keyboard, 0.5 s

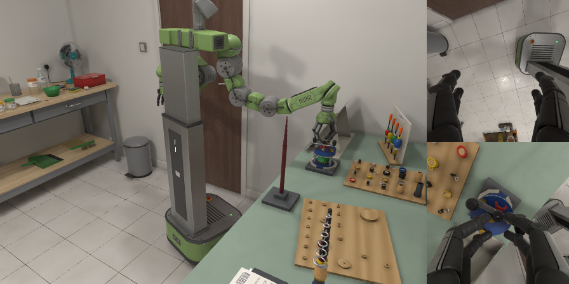R 540 656 1455, 0 100 0, -100 0 -2, 22, tips 18 -19 147, 18 19 147, -18 18 146, -18 -19 146. L -368 696 2190, 0 100 0, 61 0 -79, 126, tips 18 74 147, 18 -74 147, -18 -74 147, -18 74 147. Base. Camera 820, -1 41 91, 100 3 0

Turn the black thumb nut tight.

R> a1 f1 q3
